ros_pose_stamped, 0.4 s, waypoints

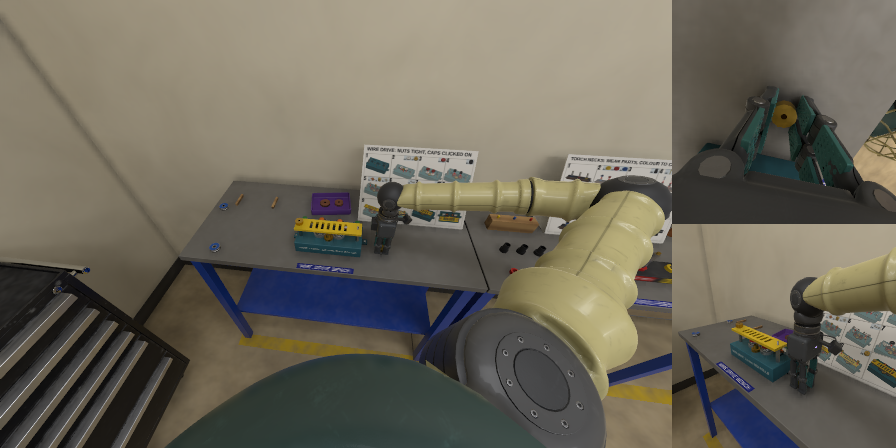R 485 -508 23, 0 0 -100, -74 67 0, 24. Base. Head -35 45. Camera 117 -48 705, 58 -40 -71, -57 -82 0
pose: {position: {x: 0.4849, y: -0.5083, z: 0.0233}, orientation: {x: 0.406, y: -0.914, z: -0.001, w: 0.001}}
gripper: {position: 0.0245}
base: {forward: 0.0000, left: 0.0000, turn_left: 0.000}
head: {pan: -0.611, tilt: 0.786}

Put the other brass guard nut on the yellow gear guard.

pose: {position: {x: 0.4855, y: -0.5085, z: 0.0687}, orientation: {x: 0.525, y: -0.851, z: -0.004, w: 0.003}}
gripper: {position: 0.0178}
base: {forward: -0.0001, left: 0.0000, turn_left: -0.001}
head: {pan: -0.606, tilt: 0.786}
